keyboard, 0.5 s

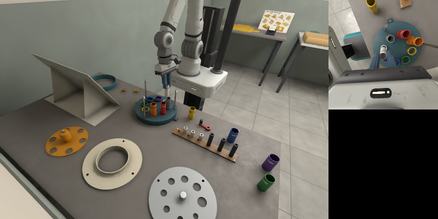R 34 433 732, 12 99 -12, -68 0 -73, 20. Base. Camera 578, 3 63 77, 100 -5 0

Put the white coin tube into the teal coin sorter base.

> f24 w2 x20
